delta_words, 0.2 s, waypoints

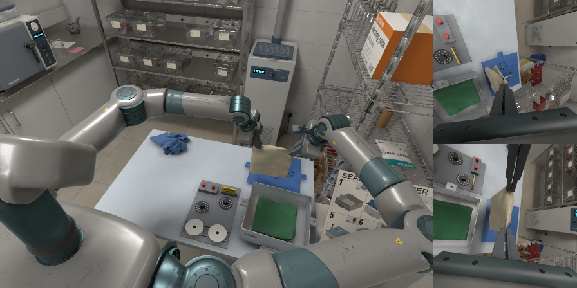R 311 662 684, -15 86 48, 27 -43 86, 4. L 182 662 724, 39 86 31, 27 -43 86, 2. Base. Camera 912, 1 68 74, 100 -2 0

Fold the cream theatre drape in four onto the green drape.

R right 38 down 6 away 8 tipaway 3 tipright 1 L right 37 down 6 away 9 tipaway 3 cw 1 tipright 1 open 1 B500500500
